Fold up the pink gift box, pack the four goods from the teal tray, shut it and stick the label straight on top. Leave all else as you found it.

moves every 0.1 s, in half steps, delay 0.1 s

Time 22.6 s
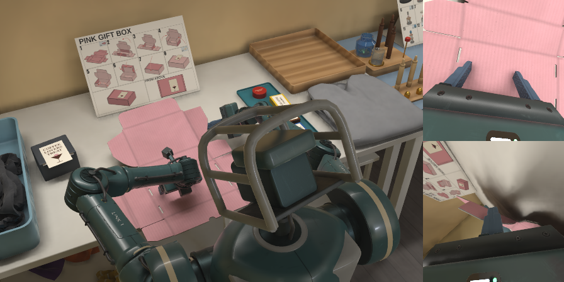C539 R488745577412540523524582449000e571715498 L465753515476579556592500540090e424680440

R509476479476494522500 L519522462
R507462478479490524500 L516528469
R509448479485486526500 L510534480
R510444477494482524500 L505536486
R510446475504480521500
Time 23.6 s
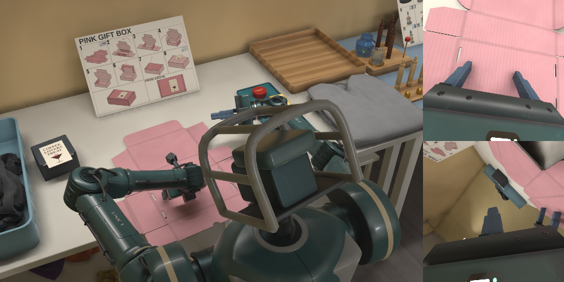C539 R494723562401509490513586450000e575714498 L467753510475578557591500541090e424680440

R523478457524474506500
R526484447523478503500e548506499
R530490438522482497500
R535498428523484490500
R536502424521486486500 L505536486
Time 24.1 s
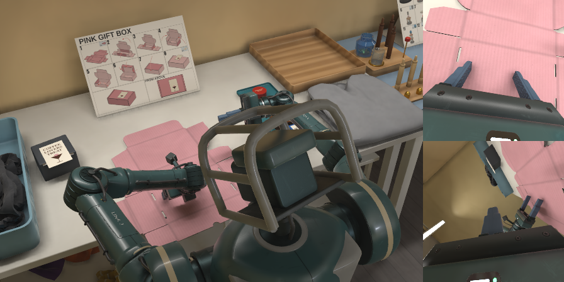C539 R501718548405512472520594472000e590716496 L467753510475578557591500541090e424680440

R536514424517494481500
R535526426517500478500
R529526436513502480500
R519520459508502486500
R500506500505504491500
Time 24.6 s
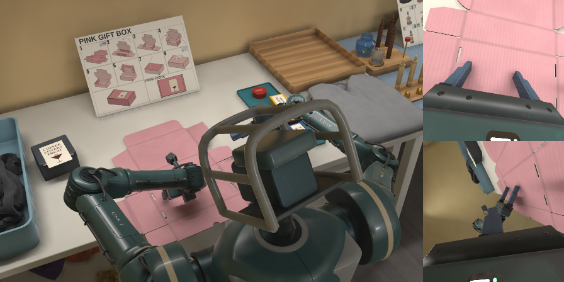C539 R509722529409532473536592488000e611716490 L467753510475578557591500541090e424680440

R482494539501508496500
R468482571498512496500
R463482588498518496500e441476530
R460496591502520497500e442476526
R462518592505522494500
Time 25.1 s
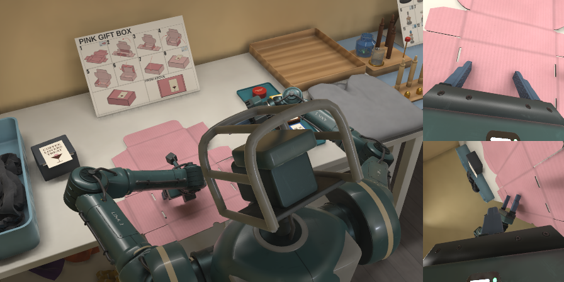C539 R503719545408536485539591484000e599712496 L467753510475578557591500541090e424680440

R463536590507524490500
R470546585511526489500
R478558574516520482500
R494564561520514477500
R519568545521506473500
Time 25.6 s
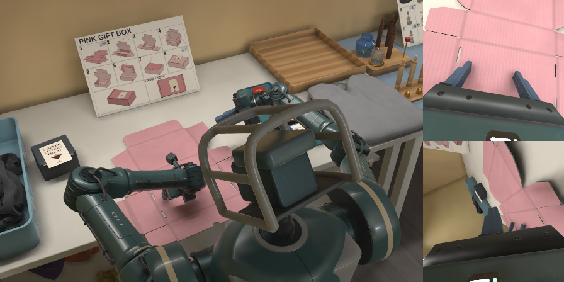C539 R497730564412547503546588486000e585709499 L467753510475578557591500541090e424680440

R546566535522500471500
R556552526518498473500
R555540517513496480500
R534524508506496489500
R512512504501498496500
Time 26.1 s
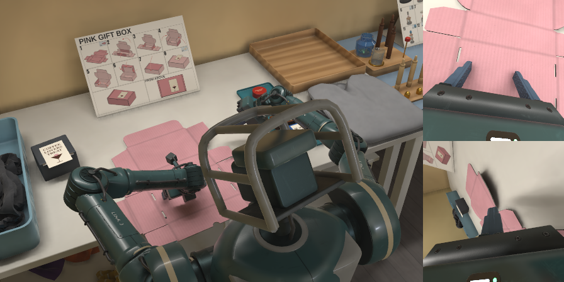C539 R509743570424564511564577500000e588709499 L467753510475578557591500541090e424680440

hold
hold
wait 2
R498504503
hold
R498504503
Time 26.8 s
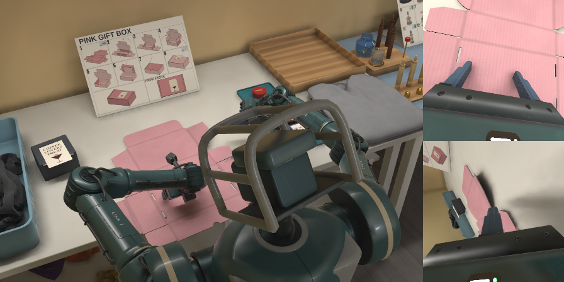C539 R509743570424564511565576500000e587709499 L467753510475578557591500541090e424680440

hold
hold
hold
R507508480500500497500 L505532486
R516512457502498494500 L505530486
R527518432503496492500 L505526486
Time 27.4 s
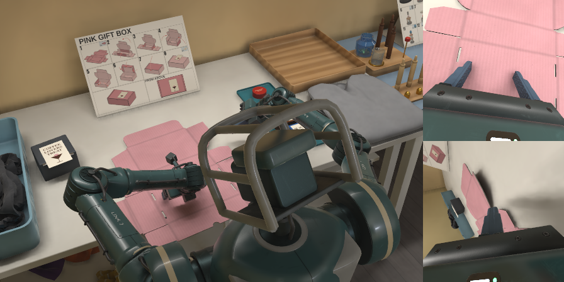C539 R511744566425566511566575501000e593710498 L467753510475578557591500541090e424680440

R529522416502494491500 L505522486
R528528415500494493500
R523530427502496494500
R517532445
R510530467498498499500
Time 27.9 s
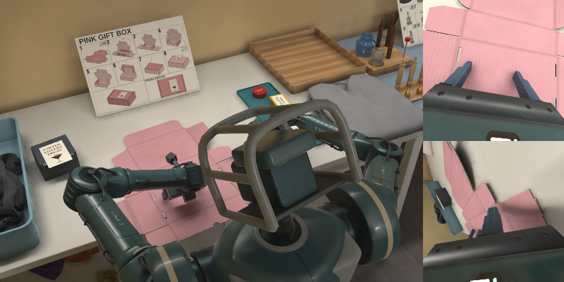C539 R517752546429569510570571505000e612712491 L467753510475579556591500541090e424680440

R505526484
R502518494
R501510498
hold
hold
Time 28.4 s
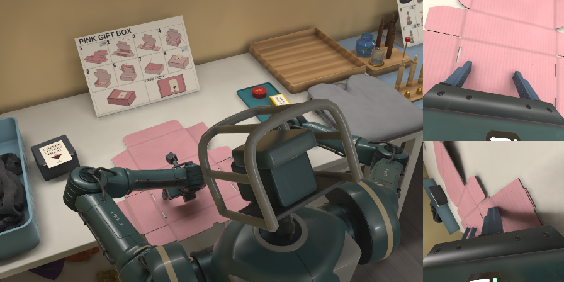C539 R518755544429570509570571505000e613713490 L467753510475579556591500541090e424679440

hold
hold
R499500502
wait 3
R500504500
R500508500
R500512500
R500514500
Re502494501
